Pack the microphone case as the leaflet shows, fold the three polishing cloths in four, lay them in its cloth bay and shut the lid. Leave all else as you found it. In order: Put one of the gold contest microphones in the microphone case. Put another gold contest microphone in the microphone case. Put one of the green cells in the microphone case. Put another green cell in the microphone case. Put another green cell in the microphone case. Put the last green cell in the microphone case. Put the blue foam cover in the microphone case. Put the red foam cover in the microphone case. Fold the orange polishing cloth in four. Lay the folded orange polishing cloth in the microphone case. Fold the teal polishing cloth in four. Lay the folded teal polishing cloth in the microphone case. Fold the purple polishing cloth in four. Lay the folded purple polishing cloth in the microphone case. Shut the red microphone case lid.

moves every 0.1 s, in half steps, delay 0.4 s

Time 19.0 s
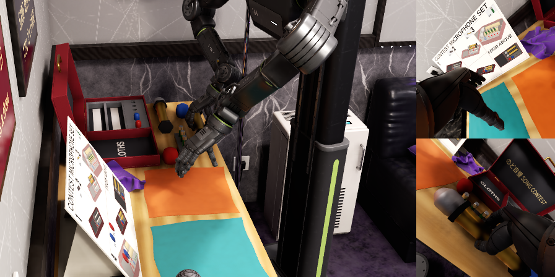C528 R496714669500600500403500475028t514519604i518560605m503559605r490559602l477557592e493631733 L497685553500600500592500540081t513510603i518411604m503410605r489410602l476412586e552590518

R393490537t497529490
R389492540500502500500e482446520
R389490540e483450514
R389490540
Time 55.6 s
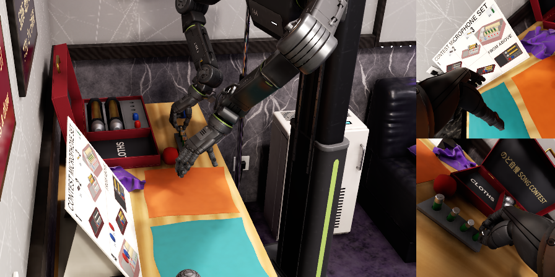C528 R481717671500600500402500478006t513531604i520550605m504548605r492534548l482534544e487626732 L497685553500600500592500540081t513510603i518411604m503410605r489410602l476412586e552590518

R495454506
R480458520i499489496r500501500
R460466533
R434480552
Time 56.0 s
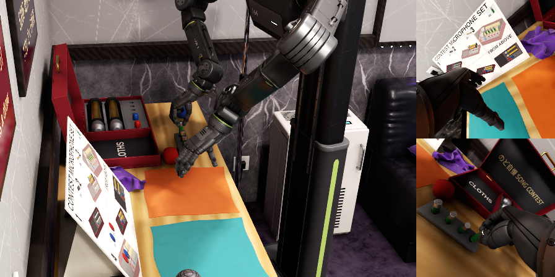C528 R481712671500600500402500478006t513531604i520550605m504548605r491535547l482535543e486624734 L497685553500600500592500540081t513510603i518411604m503410605r489410602l476412586e552590518

R414490566
R404496576
R401496578
R402496580
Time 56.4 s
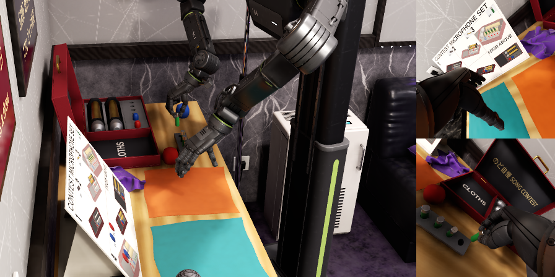C528 R477706673500600500402500478005t513531604i521550605m504548605r492536547l482535543e486618738 L497685553500600500592500540081t513510603i518411604m503410605r489410602l476412586e551590518

R402498580e502462516
R402498580
R404498576
R420502564
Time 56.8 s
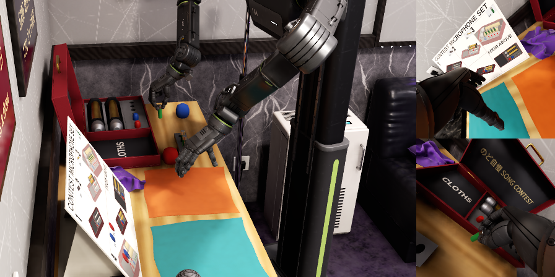C528 R459705688500600500402500478005t513531604i521550605m504547604r492536547l482535543e487608745 L497685553500600500592500540081t513510603i518411604m503410605r489410602l476412586e552590518

R440506547
R466512529
R485516513
R497520502
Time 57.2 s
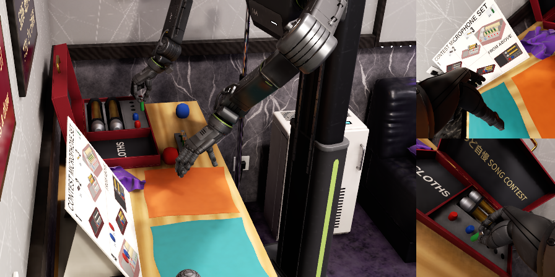C528 R442705701500600500402500478005t513531604i521550605m504547604r492536547l482535543e488603747 L497685553500600500592500540081t513510603i518411604m503410605r489410602l476412586e552590518

R502520499
R503514500i496489496
hold
hold
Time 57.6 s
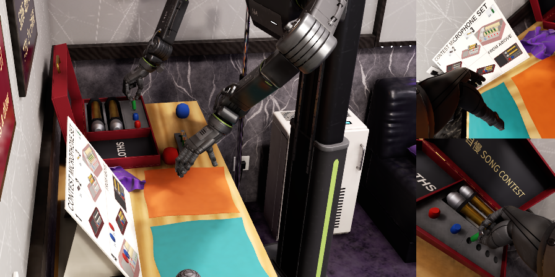C528 R436708707500600500402500478005t513531604i521550605m504547604r492536547l482535543e487603747 L497685553500600500592500540081t513510603i518411604m503410605r489410602l476412586e552590518

hold
R502500499
hold
R502502499t500511496i499490496m501497498
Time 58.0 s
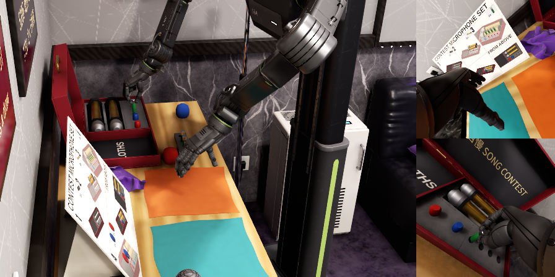C528 R436710707500600500402500478005t513531604i520550606m504547604r492536547l482535543e487605745 L497685553500600500592500540081t513510603i518411604m503410605r489410602l476412586e552590518

R503502500
R503506500
R503508500m500497499
R503512500
R503512500
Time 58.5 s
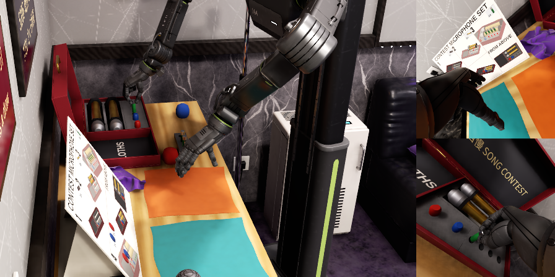C528 R436711706500600500402500478005t513531604i520551606m504547604r492536547l482535543e487606745 L497685553500600500592500540081t513510603i518411604m503410605r489410602l476412586e552590518

R503512500
R502512499
R502512499t503511496m500496498
R503510500
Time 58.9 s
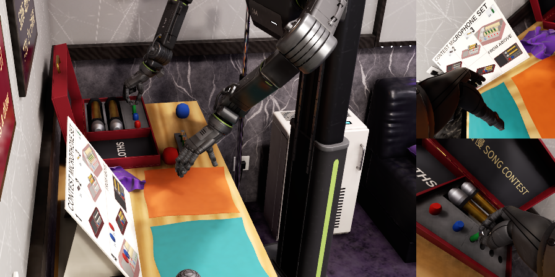C528 R436712707500600500402500478006t512531604i521550605m505548605r492536547l482535543e486607745 L497685553500600500592500540081t513510603i518411604m503410605r489410602l476412586e552590518

R503508500
hold
hold
hold
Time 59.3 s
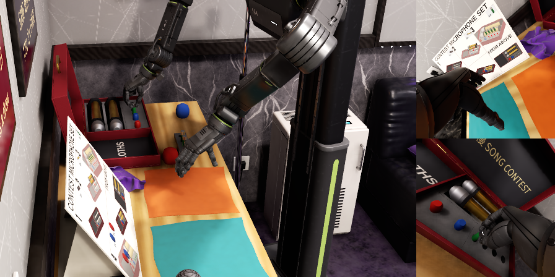C528 R436715707500600500402500478006t512531604i521550605m505548605r492536547l482535543e486609744 L497685553500600500592500540081t513510603i518411604m503410605r489410602l476412586e552590518

R502500499
R502502499
R503502500
hold
hold
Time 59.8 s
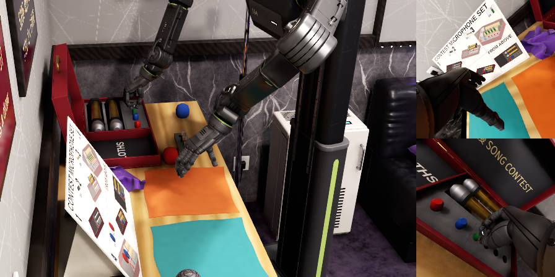C528 R436716707500600500402500478006t512530604i521550605m505548605r492536547l482535543e486610743 L497685553500600500592500540081t513510603i518411604m503410605r489410602l476412586e552590518

hold
Rt502506498i499495498m500498499
Rt500499500i500499500m500499500
Ri500501500m500501500
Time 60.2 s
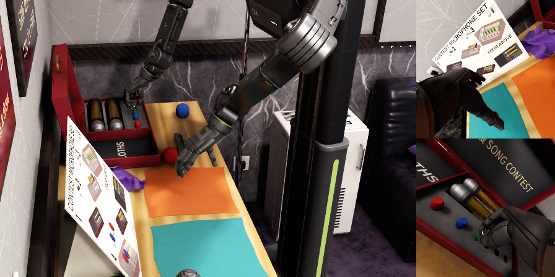C528 R436716707500600500402500478006t512530604i521550605m505548605r492536547l482535543e486610743 L497685553500600500592500540081t513510603i518411604m503410605r489410602l476412586e552590518

Rt500499500i500502500m500502500
Rt500499500i500502500m500503500
Rt500498500i500503500m500504500
Rt500491500i499508500m500509500r500498502l500500502
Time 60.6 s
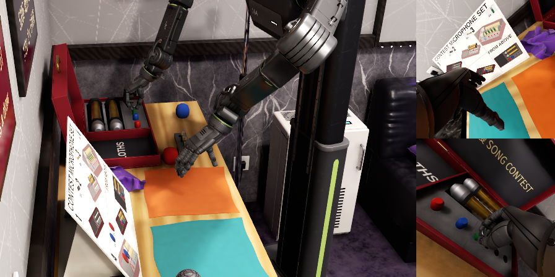C528 R436716707500600500402500478008t512529604i521550605m505548605r492536547l482535543e486610743 L497685553500600500592500540081t513510603i518411604m503410605r489410602l476412586e552590518

Ri499507500r500497503l500499502
Rm500506501r500500504l500498505
Rr500500503l500499503
Rr500500502
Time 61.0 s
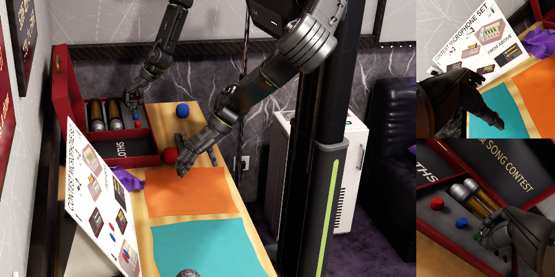C528 R436716707500600500402500478013t512527604i521553605m505552605r492536547l482535543e486610743 L497685553500600500592500540081t513510603i518411604m503410605r489410602l476412586e552590518

Rr500500502l500500501
Rr500500502l500500501
hold
R502492499r500500502l501500501
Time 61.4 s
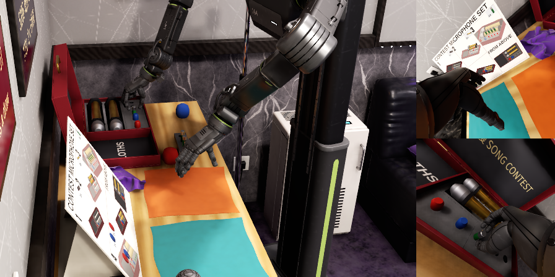C528 R436716707500600500402500478027t512519604i520560605m505559606r492534552l482533547e486610743 L497685553500600500592500540081t513510603i518411604m503410605r489410602l476412586e552590518

R502478499l501500501
R503466498l500500501
R503460498r500499501l500500501
R504466499l500500501
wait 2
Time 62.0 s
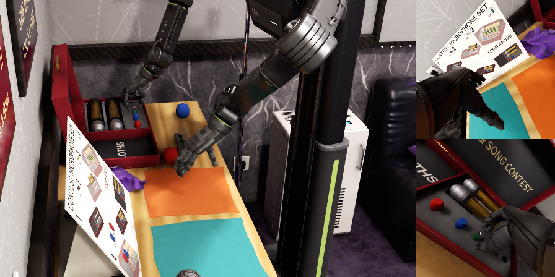C528 R436716707500600500402500478028t512519604i520560605m505559606r492534554l482533548e486609744 L497685553500600500592500540081t513510603i518411604m503410605r489410602l476412586e552590518

hold
R502498499
hold
R520498483
